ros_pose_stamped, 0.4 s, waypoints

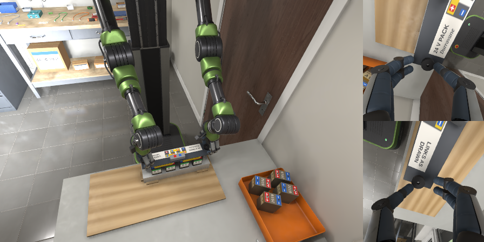R 610 -152 174, 1 0 -100, 88 47 1, 40, tips 0 -29 145, 12 28 146, -12 28 146. L 610 151 173, 0 1 -100, -98 -22 -1, 40, tips 0 29 145, 12 -28 146, -12 -28 147. Base. Camera 1068 -141 901, -65 22 -73, 27 96 4
right_pose: {position: {x: 0.6103, y: -0.1520, z: 0.1742}, orientation: {x: 0.516, y: 0.857, z: 0.003, w: 0.002}}
right_gripper: {position: 0.0399}
right_thumb: {thumb_x: 0.0000, thumb_y: -0.0291, thumb_z: 0.1452}
right_index: {index_x: 0.0115, index_y: 0.0283, index_z: 0.1461}
right_middle: {middle_x: -0.0115, middle_y: 0.0277, middle_z: 0.1462}
left_pose: {position: {x: 0.6105, y: 0.1506, z: 0.1733}, orientation: {x: -0.781, y: 0.624, z: 0.003, w: 0.006}}
left_gripper: {position: 0.0399}
left_thumb: {thumb_x: 0.0000, thumb_y: 0.0292, thumb_z: 0.1452}
left_index: {index_x: 0.0115, index_y: -0.0275, index_z: 0.1461}
left_middle: {middle_x: -0.0115, middle_y: -0.0281, middle_z: 0.1465}
base: {forward: 0.0000, left: 0.0000, turn_left: 0.000}

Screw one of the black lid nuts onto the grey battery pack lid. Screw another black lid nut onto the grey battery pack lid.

right_pose: {position: {x: 0.6034, y: -0.1537, z: 0.1751}, orientation: {x: 0.033, y: 0.999, z: 0.001, w: 0.001}}
right_gripper: {position: 0.0402}
right_thumb: {thumb_x: 0.0000, thumb_y: -0.0293, thumb_z: 0.1451}
right_index: {index_x: 0.0115, index_y: 0.0285, index_z: 0.1461}
right_middle: {middle_x: -0.0115, middle_y: 0.0280, middle_z: 0.1462}
left_pose: {position: {x: 0.6039, y: 0.1513, z: 0.1744}, orientation: {x: -0.987, y: 0.160, z: 0.002, w: 0.000}}
left_gripper: {position: 0.0398}
left_thumb: {thumb_x: 0.0000, thumb_y: 0.0290, thumb_z: 0.1452}
left_index: {index_x: 0.0115, index_y: -0.0275, index_z: 0.1460}
left_middle: {middle_x: -0.0115, middle_y: -0.0273, middle_z: 0.1464}
base: {forward: -0.0002, left: 0.0000, turn_left: 0.000}
